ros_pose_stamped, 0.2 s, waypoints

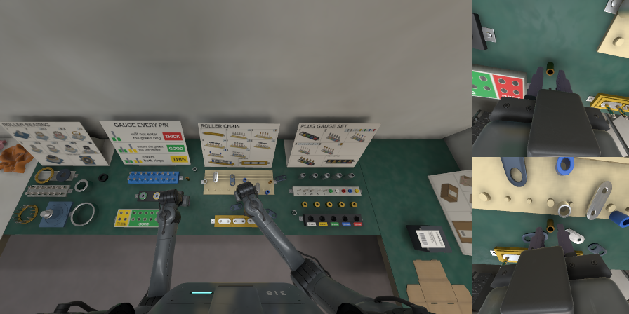R 326 -42 54, 0 0 -100, 26 -96 0, 29. L 296 282 53, 0 0 -100, 0 -100 0, 29. Base. Head 0 69. Camera 216 0 950, 36 0 -93, 0 -100 0
right_pose: {position: {x: 0.3262, y: -0.0420, z: 0.0538}, orientation: {x: -0.991, y: -0.133, z: 0.002, w: 0.001}}
right_gripper: {position: 0.0290}
left_pose: {position: {x: 0.2959, y: 0.2818, z: 0.0531}, orientation: {x: -1.000, y: -0.001, z: 0.000, w: 0.002}}
left_gripper: {position: 0.0290}
base: {forward: 0.0000, left: 0.0000, turn_left: 0.000}
head: {pan: 0.000, tilt: 1.198}

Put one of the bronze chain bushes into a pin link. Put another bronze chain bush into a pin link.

right_pose: {position: {x: 0.3259, y: -0.0420, z: 0.0314}, orientation: {x: -0.991, y: -0.133, z: 0.002, w: 0.001}}
left_pose: {position: {x: 0.2957, y: 0.2823, z: 0.0313}, orientation: {x: -1.000, y: 0.006, z: -0.001, w: 0.001}}
base: {forward: -0.0001, left: 0.0002, turn_left: 0.000}
head: {pan: 0.006, tilt: 1.198}
